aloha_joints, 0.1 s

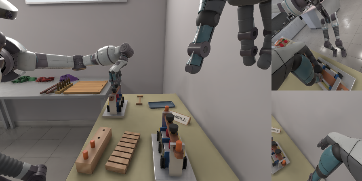R joints 23 110 19 91 105 -64 8, 680 -613 429, 0 0 -100, 100 0 0, 119, tips 21 -14 152, 30 130 154, 6 130 155. L joints 104 42 -65 90 117 -106 -89, 676 173 176, 0 -1 -100, 80 60 0, 18, tips 22 -31 153, 23 -84 155, 9 -56 78. Torso joints 405. Base. Camera 446 -784 461, 35 88 -32, 93 -37 -2
[1.819, 0.725, -1.140, 1.571, 2.035, -1.849, -1.548, 0.15, 0.022, -0.031, 0.153, 0.023, -0.084, 0.155, 0.009, -0.056, 0.078, 0.404, 1.922, 0.332, 1.591, 1.841, -1.123, 0.145, 1.00, 0.021, -0.014, 0.152, 0.030, 0.130, 0.154, 0.006, 0.130, 0.155, 0.405, 0.000, 0.000, 0.000]

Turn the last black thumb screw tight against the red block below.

[1.796, 0.822, -1.121, 1.666, 2.006, -1.614, -1.220, 0.17, 0.022, -0.029, 0.153, 0.023, -0.086, 0.155, 0.009, -0.056, 0.078, 0.409, 1.921, 0.332, 1.593, 1.840, -1.125, 0.147, 1.00, 0.021, -0.014, 0.152, 0.030, 0.130, 0.154, 0.006, 0.130, 0.155, 0.404, 0.000, 0.000, 0.000]
